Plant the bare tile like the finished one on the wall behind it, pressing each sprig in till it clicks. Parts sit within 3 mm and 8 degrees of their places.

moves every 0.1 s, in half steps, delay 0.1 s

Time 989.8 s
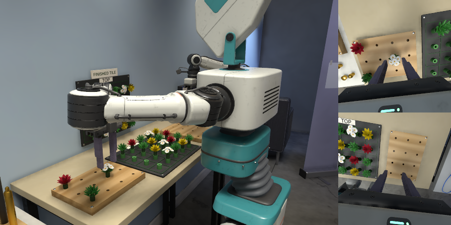C515 R532581575499600500552500585052e603535590 L444604456500600500553500585053e455532382

L500524500500500500497
L500512500
L500504500500500500497
L500502500
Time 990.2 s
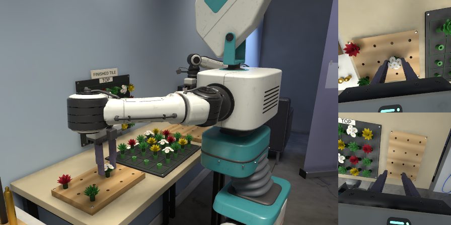C515 R532581575499600500552500585052e603535590 L444610456500600500553500585047e455534382

L500502500500500500497
hold
L500498500500500500497
L500482500
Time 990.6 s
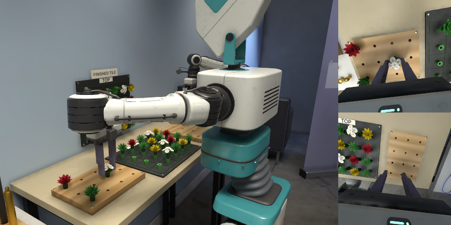C515 R532581575499600500552500585052e603535590 L444610456500600500553500585043e455534382

L500460500500500500497
L500446500
L502446506500500500497
L514458532e488476531
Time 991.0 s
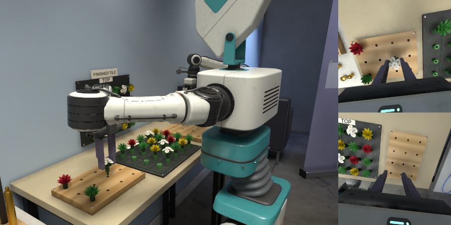C515 R532581575499600500552500585052e603535590 L444603456500600500553500585041e456532382

L528472561500500500497e478472558
L533486575
L536494578500500500497
L537498577
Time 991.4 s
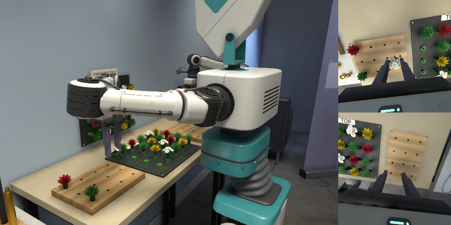C515 R532582575499600500552500585052e603535590 L448596467500600500553500585039e452527392

L537500577500500500497
L536500578
L534502577502500499497e496488578
L533504575
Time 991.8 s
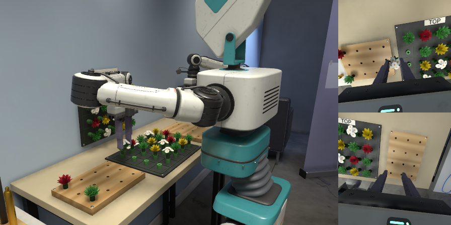C515 R532581575499600500552500585052e603535590 L456596484500600499553501585038e448525410

L529506566
L520512540
L505516514501500502497
hold
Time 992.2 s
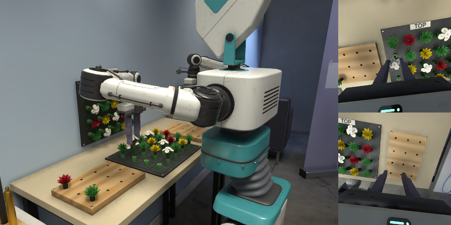C515 R532581575499600500552500585052e603535590 L463597497500600499553500585037e448525424

hold
L500500500502500499507
L500500500500500500507
L502500499500500500507
